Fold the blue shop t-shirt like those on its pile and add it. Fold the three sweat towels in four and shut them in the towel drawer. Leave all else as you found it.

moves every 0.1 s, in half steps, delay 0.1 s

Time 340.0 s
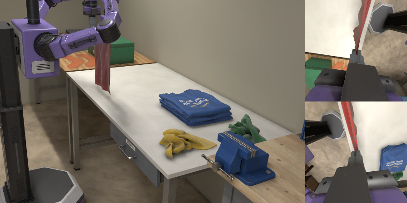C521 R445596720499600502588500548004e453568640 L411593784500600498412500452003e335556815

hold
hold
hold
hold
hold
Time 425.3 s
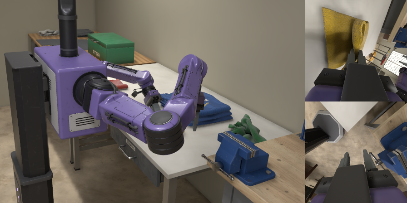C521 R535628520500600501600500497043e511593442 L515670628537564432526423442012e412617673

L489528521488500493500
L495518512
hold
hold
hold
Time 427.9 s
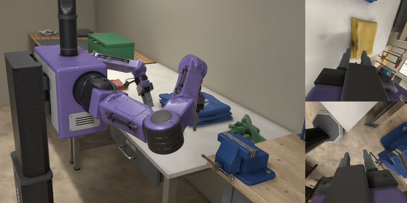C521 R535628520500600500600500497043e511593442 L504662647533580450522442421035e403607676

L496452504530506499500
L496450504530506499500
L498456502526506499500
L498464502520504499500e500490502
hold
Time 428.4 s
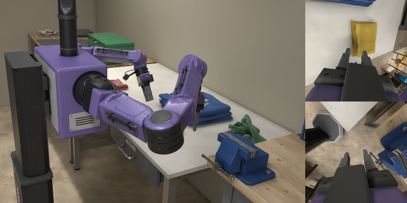C521 R535628520500600500600500497043e511593442 L503653647532589466518460410038e403602677

hold
hold
hold
R495496518500506498500 L496488500506508502500
R492494536500510498500 L490476498512514503500
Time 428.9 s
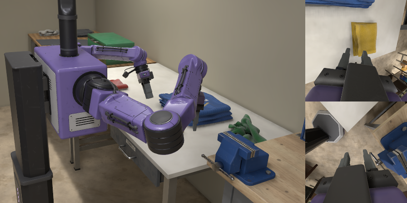C521 R535628520500600500600500496043e511593442 L503650648531590470517463409038e403602677

R491490561500516498500 L484462497518522505500
R494490576502520496500 L478454497524526505500
R496490586502524496500 L476450497526530507500
R502492586504526494500 L474450497528530507500
R508494584504526496500 L474454495528530509500
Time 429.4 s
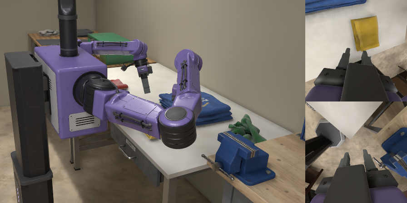C521 R534626535502600501598498482043e523594454 L499641647523595480500479402038e405598677

R514496581504526496500e546502574 L474456495528530507503
R520498579506528494500e541502570 L474458495526530507500
R528500577508534492500e533506566 L474458495522528505500
R536502578510538492500 L474460495520526503500e502486502
R544504578512540491500 L474462493520526501500e500490500
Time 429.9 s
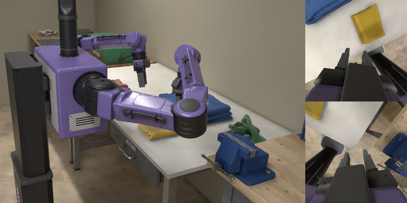C521 R539626552507600504592495461043e531594469 L494632646517598493481497402041e407594677

R552506578512540491500 L474464493520526501500
R558506577512540491500 L474466493518526501500
R566508577512540489500 L474468493518526501500
R570510575512540489500e515508567 L472470493518524503500
R565510563510534492500e511510560 L476476493516522501500
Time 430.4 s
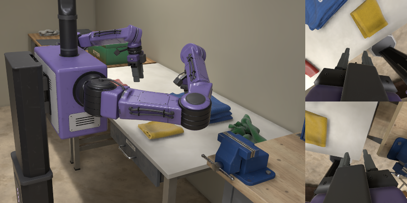C521 R550627568515599508576494436043e535594483 L488625645516599504463510408041e406591677

R552508548508526494500e506514542 L482482495512516501500
R533504526 Le498496500
hold
R506502502502502498500
hold
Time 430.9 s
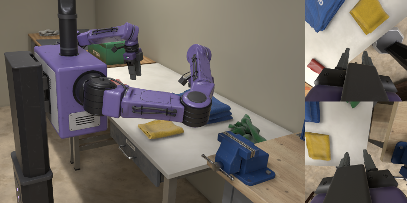C521 R557628574518598509568494427043e536596489 L486623644516598508456514411041e405590677

hold
hold
R498494500 L500496500
R498482500e500478498 L500482500e500482500
R500462500e500458498 L500464500e500462500
R500446500e500442498 L498446500e500444500
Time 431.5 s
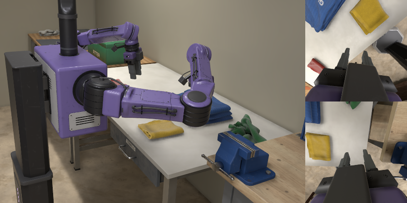C521 R557626575519598509568494427043e536594489 L486621644516598508456514411041e405588677

R500436498e500436500 L498436498e500438500
R500438498e500438500 L498436498e500438500
R500446500e500444500 L500446500e500444500
R500464500 L500464500e498460500
hold
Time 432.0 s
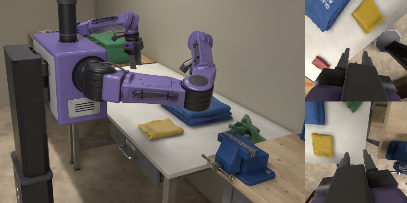C521 R557614574519598509568494427043e536582489 L486609644516598508456514411041e405576677

hold
hold
hold
hold
B502500506
B506500516
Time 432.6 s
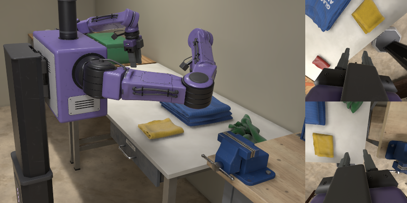C521 R557613575519598509568494427043e536581489 L485608644516598508456514411041e405575677

B511500529
R502500506 B515501540
L500502506 B519501551
R500500506 B522501559
R498500504 B525502566
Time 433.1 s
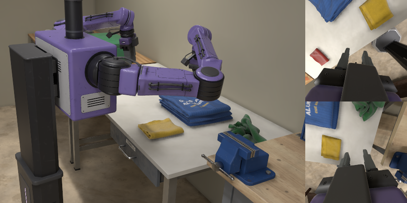C521 R558613600517598512579494438043e550581512 L476608658514598511470514406041e391575678

B528502574
L498500502 B530502578
B530502580
R498500502 B531502582
B531502582
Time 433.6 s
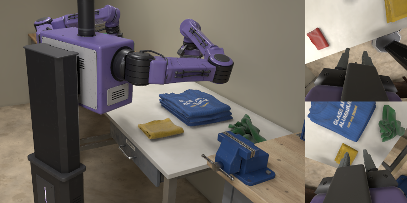C521 R548614646513598516593494463043e565581560 L453608679511598514498514401041e366575674

B530502579
B528502575
B525502569
B523502561
R502498496 B519501552
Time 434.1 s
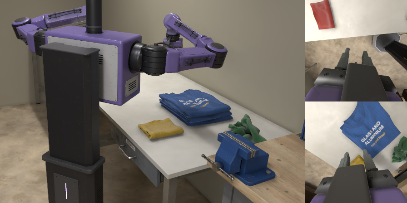C521 R527614685508598519599494488043e567581606 L428608692507598516524514404041e345575664

B516501541
L502498498 B511501530
L504498496 B507501519
R502498496 B503501507
R504498496 L504498498 B503501495
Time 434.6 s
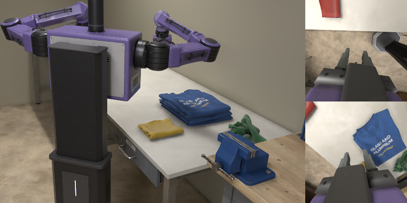C521 R518613698506598520600494498043e564581623 L418608695505598517533514407041e338575660

B506501483
B511500470
R504502502 L504502504 B516500458
B520500447
R504502500 L506502502500502502500 B523499438
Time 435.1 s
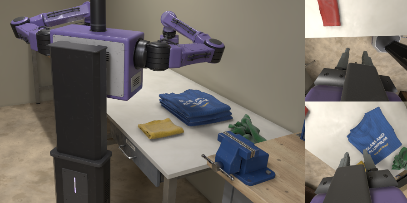C521 R530613695508598519599494489043e569581617 L430608701507598516525514404041e346575671

B525499429
R504500498 B527498422
L502498500500500500500 B529498418
L502498500 B531498414
B532498414
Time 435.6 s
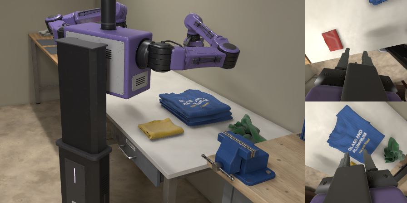C521 R566613680513598516592494462043e582581593 L472608714511598514496515401041e385575711

R500500498 B531497413
B530497415
B529498421
B527498429
B523498436
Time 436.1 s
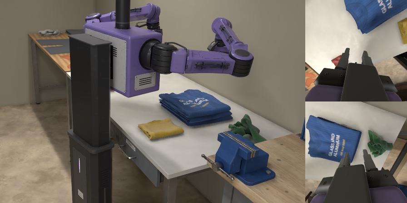C521 R597613656517598512578494437043e588581568 L516608715514598511469514406041e432575736

R498498502 B520498444
R498498500 B516499457
L496498498 B512499469
L496500500 B508499480
R496498502 L494500502
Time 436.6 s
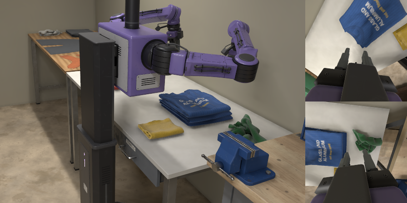C521 R609613640518598509568494427043e587581554 L538608710515598508455514412041e458575744

R496498504 L494500502
hold
hold
hold
hold
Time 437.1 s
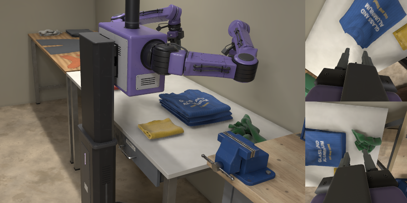C521 R609613640519598509568494426043e587581555 L538608710516598508455515412041e458575744

B500500499
B500500489
B500500472
R500500496 B500500453
L504500494 B500500441
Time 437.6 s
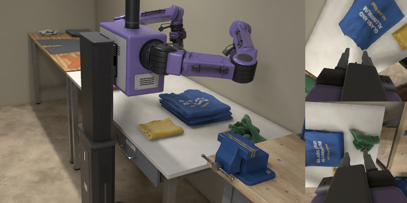C521 R611613631519598508562494422043e583581547 L544608706516598507449514415041e467575744

B500500436
R502500496 B500500441
B500500453
L498498504 B500500471
R498498504
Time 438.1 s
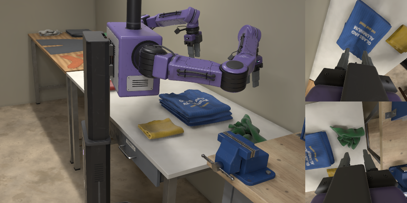C521 R613613603520598505547494412043e570581526 L562608689517598504434515426041e493575743

R498500506 L498500504
hold
L498500502
hold
hold
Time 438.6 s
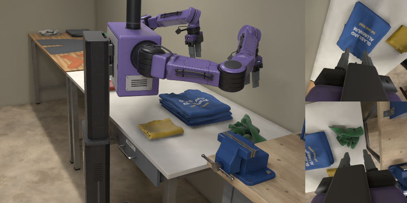C521 R613613604520598504547494412043e570581527 L561608690517598504434514426041e492575743

hold
hold
R504504502498492500500 L512504493500502500500
R508508502498484502500 L523510487
R512514503496474502500 L541518476498504502500
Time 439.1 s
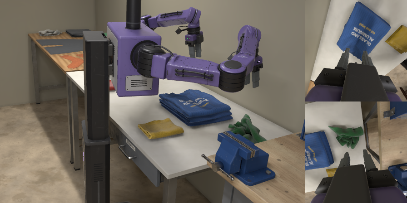C521 R613614604520598504550493414043e570581527 L563609689517598504434514427041e494575742

R516518503496466502500 L551522470498506502500
R518520505496462502500 L556524467496508502500
R518520505494460502500e503524512 L558526467496508500500
R518518505494460502500e505522518 L558524467496508500500
R516518505494460502500e505524520 L558524465496508500500
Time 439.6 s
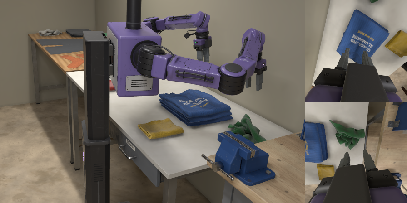C521 R617618605517598506571492430043e571585529 L574614683516599501430512430041e505577738

R518520505494460504500 L560524465498508500500
R518520505496460504500e503510512 L560526465498508500500e552522465
R518520505496460502500e503520518 L560526465498506500500e552524465
R518520505496460502500 L558526465496506500500
R516520505494460502500 L558524465496506500500
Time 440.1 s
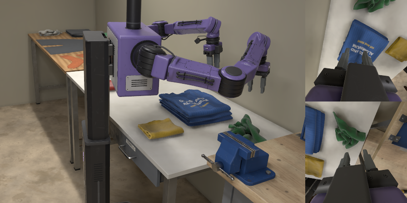C521 R620622606513599507588492453043e571589533 L587619676514599498426510433041e516581730

R518518503494462502500 L558524467496508500500
R518518503494462502500 L558524467496508500500
R518518503494460502500e503514522 L558524467496508500500
R518518505494460502500e501520524 L558524465498508500500
R518520505494460502500 L558524465498508500500
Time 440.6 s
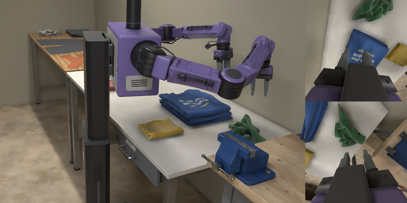C521 R624626607509599505598492481043e572591538 L599624669513599495422507437041e526584722

R518520505496460502500 L560524465498508500500e539522446
R518520503496460502500 L560524467496506500500
R516520503496460502500 L560524467496506500500
R518520503494462502500 L560524467496506500500
R518518505494462502500 L560524465498508500500
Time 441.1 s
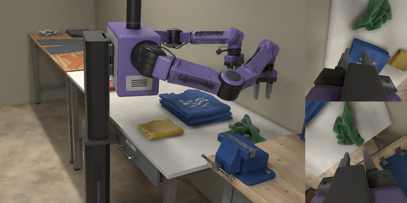C521 R628630608506600504599494510043e573594543 L611629662512599492419505441041e534587710

R518518505494462502500e501510530 L556522467498508500500
R514514503496468502500 L549518472498506500500
R510512502496476502500 L537514478498504498500
R506506502498486502500 L521508487498502498500
R502502500498492500500
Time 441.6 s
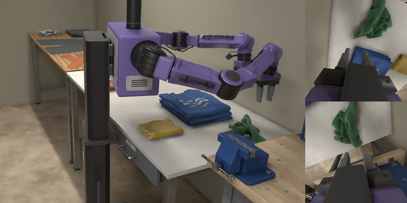C521 R631633609503600502595497530043e573595548 L621633656511599491417504445041e540587698

hold
hold
R500500500
hold
R500504500 L500504500e500510498
R500516500e500518500 L500516500e500522498
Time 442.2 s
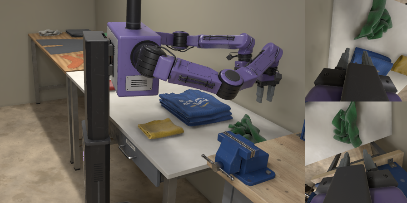C521 R631633609503600501595496532043e573595548 L621633656511599490417504445041e540587698

R500534500e500538500 L500534500e500540498
R500554500e500554500 L500554500e500552498
R500566500e498560500 L502566500e500560500
R500564502e498558500 L500564500e500558500
R500558500e500554500 L500558500e500554500
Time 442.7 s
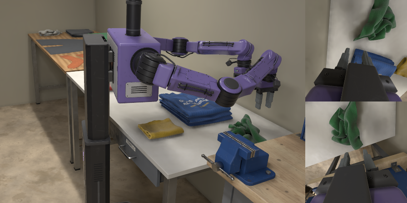C521 R631644609503600501595497532043e573605548 L621644656511599490417504445041e540598698

R500552500e500554500 L498552500e500552500
R498544500e500550500 L498544500e500550500
R500528500e502538500 L500528500e500536500
hold
R500502500
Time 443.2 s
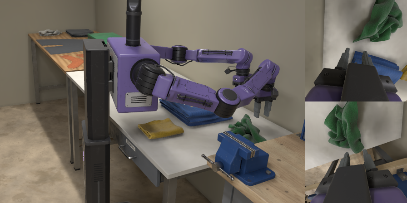C521 R631652609503600501595497532043e573614548 L621652656511599490417504445041e540606698

L498500500
hold
hold
R500502500
R502504500 L502502502500502500503
R506506498500498502500 L504504502498508500500
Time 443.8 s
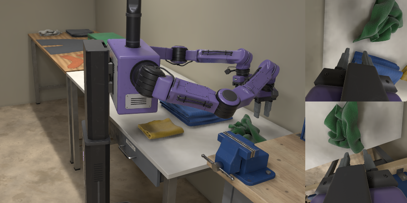C521 R631652609503600501595497532043e573614548 L621652656511599490417504445042e540607698

R512512495500494502500 L506508502496514498500
R518518493500490504500 L510514502492522496500
R522524491498488504497 L512518503490526496500
R522528491498486504500 L512522503490528496500
R522528491498486504500 L512522501490528496503
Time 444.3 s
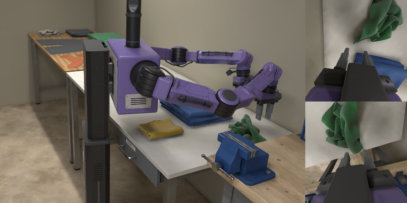C521 R634655608501600501593499537040e573614551 L623654657511598484411503455044e540608697

R520528491498486504500 L510526502490528496500
R518530491498486504500 L508526500488528497500
R516530493498486504500 L506528500488530497500
R514532493498486504500 L506528500488530495503e499522488
R514532493498486502500 L504530500490528494500
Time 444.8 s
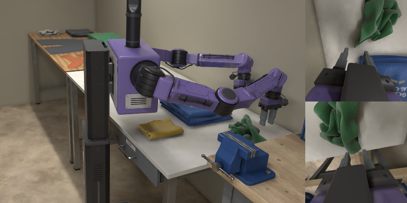C521 R638661606497600500589503546040e573615556 L625660657509596474403502475050e540612695

R510534494498486504500 L504532498490528494500
R508534494498486504500e495510524 L502534496490528496500
R506534496498486504497 L502534496490528496500
R504536496498488502500 L502534496490526496500
R502536498498492502500 L500534494492520496503
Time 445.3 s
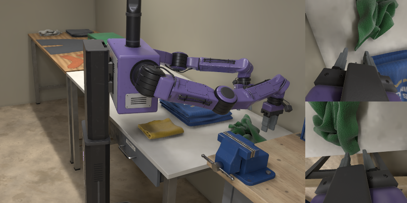C521 R640668605494600498583506555037e572616561 L625666656505594466400504495050e540615691

R500538498 L500538492496512498500
R500538498 L501540486
R500540500500498500500 L501544484
R500540498 L501542482
R500532500 L501536484
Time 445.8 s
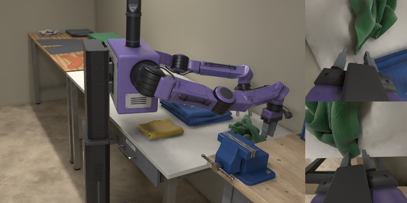C521 R640677605493600497581507558037e572617563 L626675654504593463400505502053e541616686

R498524498 L501526488
L500516492
hold
L500502498
hold
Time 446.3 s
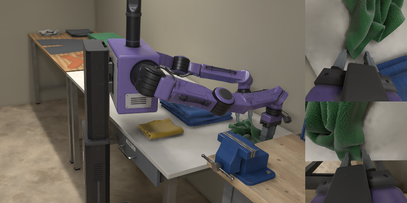C521 R640680604494600497581507558036e571618563 L626679652504593463400505502053e541617684

hold
R500502500
hold
L500500500500500500481
R500502500498500500500 L500498500
R500504500496500502500 L500498500500500500460
